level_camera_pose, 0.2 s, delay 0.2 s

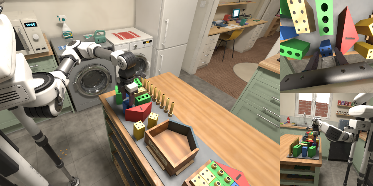R -46 497 549, 0 100 0, 64 0 -77, 51. Base. Camera 606, 2 63 78, 100 -4 0
R489624387500600500564500423051 B500500500

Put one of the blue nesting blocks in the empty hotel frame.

R488628387
